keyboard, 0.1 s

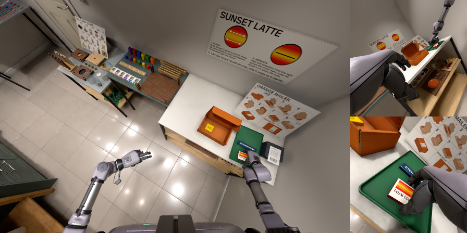R 520 957 47, 0 100 0, 35 0 94, 54, tips 15 11 125, 23 80 126, 5 80 126, -11 40 66, -27 37 60. L -192 813 30, 48 86 18, -76 51 -41, 70, tips 15 -4 125, 24 -89 126, 5 -89 126, -11 -40 66, -27 -38 60. Base. Camera 976, 0 93 36, 100 0 0

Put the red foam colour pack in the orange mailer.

R> x3 thumb 0 2 0 index 0 1 0 middle 0 -2 -1 L> x1
